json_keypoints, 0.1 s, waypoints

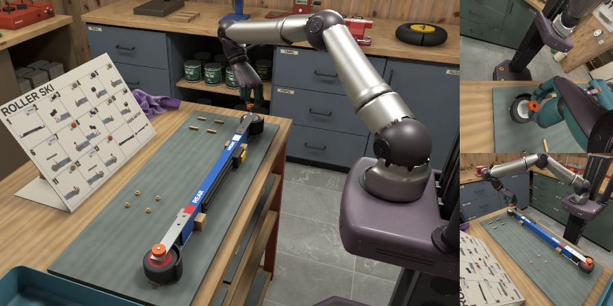R 486 -317 109, 0 0 -100, -78 63 0, 20, tips 15 28 124, 23 62 125, 6 63 125, -10 43 56, -22 42 50. Base. Camera 176 784 676, 27 -79 -55, -94 -33 1
{"arm": {"points": [485.7, -316.7, 229.5, 501.0, -329.2, 109.5, 470.2, -304.3, 109.5], "thumb": [15.3, 27.7, 124.0], "index": [23.2, 61.8, 125.0], "middle": [6.3, 62.6, 124.9], "ring": [-9.9, 43.2, 55.7], "little": [-21.7, 41.7, 50.5]}, "base": [0.0, 0.0, 0.000]}

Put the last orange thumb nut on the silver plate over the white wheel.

{"arm": {"points": [484.7, -317.2, 216.9, 494.1, -325.0, 96.9, 475.0, -309.5, 96.9], "thumb": [16.4, 41.1, 120.4], "index": [22.5, 57.1, 123.7], "middle": [5.9, 54.8, 122.0], "ring": [-10.3, 42.8, 55.7], "little": [-21.1, 40.9, 51.2]}, "base": [0.2, -0.3, 0.000]}
